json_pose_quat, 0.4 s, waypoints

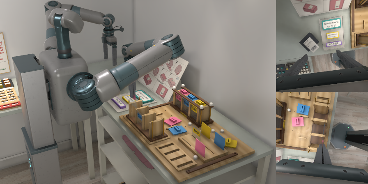R 426 67 191, 0 -11 -99, -100 0 0, 2. L 455 445 269, 0 0 -100, 0 -100 0, 128. Base. Camera -305 -1423 1040, 41 80 -45, 89 -46 -1
{"right": {"position": [0.426, 0.067, 0.191], "rotation": [0.039, 0.707, -0.705, 0.038], "gripper": 0.002}, "left": {"position": [0.455, 0.445, 0.269], "rotation": [0.001, 1.000, 0.000, -0.001], "gripper": 0.128}, "base": [0.000, 0.000, 0.000]}

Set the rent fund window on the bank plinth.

{"right": {"position": [0.426, 0.059, 0.155], "rotation": [0.001, 0.708, -0.706, 0.000], "gripper": 0.000}, "left": {"rotation": [0.000, 1.000, 0.000, 0.000]}}
